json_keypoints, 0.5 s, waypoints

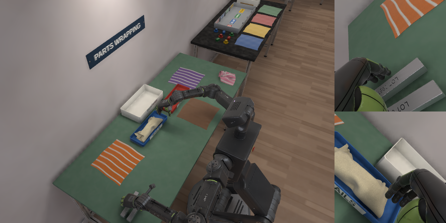R 576 -82 138, 0 0 -100, 99 17 0, 59, tips 8 -1 124, 21 72 125, 4 72 125, -13 72 122, -28 70 110. L 395 527 29, 0 1 -100, -100 -1 0, 94, tips 15 8 124, 21 -101 126, 4 -101 125, -13 -102 122, -28 -101 104. Base. Camera -80 890 1407, 37 -58 -73, -85 -53 -1
{"right": {"points": [576.0, -82.7, 257.8, 537.7, -88.9, 137.6, 615.1, -75.5, 137.9], "thumb": [7.9, -1.1, 123.6], "index": [21.1, 72.4, 125.3], "middle": [4.1, 72.4, 125.5], "ring": [-12.7, 72.0, 121.5], "little": [-27.9, 70.0, 109.5]}, "left": {"points": [395.7, 526.4, 148.8, 338.3, 526.4, 29.1, 451.9, 528.0, 28.5], "thumb": [15.3, 7.5, 124.5], "index": [21.2, -101.1, 125.8], "middle": [3.5, -101.0, 125.1], "ring": [-12.6, -101.7, 121.6], "little": [-28.2, -101.1, 104.1]}, "base": [0.0, 0.0, 0.000]}

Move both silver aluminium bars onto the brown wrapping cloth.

{"right": {"points": [575.8, -82.7, 257.9, 537.6, -88.9, 137.7, 614.9, -75.5, 138.0], "thumb": [8.2, -1.4, 123.5], "index": [21.1, 72.4, 125.1], "middle": [3.9, 71.6, 125.4], "ring": [-13.0, 71.8, 121.8], "little": [-27.9, 70.1, 109.5]}, "left": {"points": [395.5, 527.0, 138.6, 338.1, 526.4, 19.0, 451.5, 529.0, 18.3], "thumb": [15.4, 7.6, 124.6], "index": [21.1, -100.4, 126.0], "middle": [3.6, -101.2, 125.0], "ring": [-12.6, -101.9, 121.5], "little": [-28.2, -101.3, 104.2]}}
